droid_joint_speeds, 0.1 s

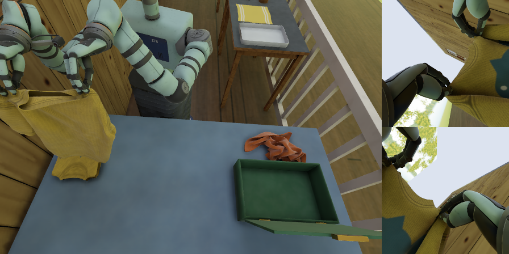R joints 89 17 -5 81 49 -83 36, 654 -29 1372, 67 32 -67, 60 29 75, 0, tips 12 40 101, 18 44 103, 3 48 104. L joints 93 22 -19 94 42 -130 69, 594 107 1372, 66 32 -67, -72 4 -69, 0, tips 14 -37 102, 17 -49 105, 4 -45 104. Torso joints 254. Base. Camera 804 410 1697, -52 -13 -85, -32 95 5

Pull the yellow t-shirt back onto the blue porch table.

[-0.01, 0.02, 0.01, 0.03, 0.02, -0.01, 0.00, 1.00, 0.000, 0.000, 0.000, 0.000, 0.000, 0.000, 0.000, 0.000, 0.000, 0.01, -0.03, -0.01, -0.01, -0.01, -0.02, 0.01, 1.00, 0.000, 0.000, 0.000, 0.000, 0.000, 0.000, 0.000, 0.000, 0.000, 0.000, -0.009, 0.181, 0.53]
